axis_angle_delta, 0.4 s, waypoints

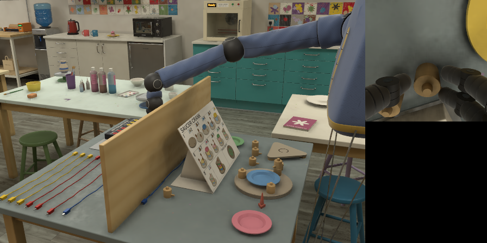R 964 -36 38, 18 -10 -98, 51 86 0, 35, tips 0 -30 176, 15 28 178, -15 27 178. Base. Camera 228 1478 786, 33 -88 -34, -94 -34 -2

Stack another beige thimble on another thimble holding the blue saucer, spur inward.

position: 0.1 -0.1 -0.5; rotation: 0.20 -0.35 0.92 0.3; gripper: 2.2; thumb: 0.0 0.6 0.0; index: 0.0 -0.8 0.0; middle: 0.0 -0.8 0.0
base: 0.0 0.0 0.0
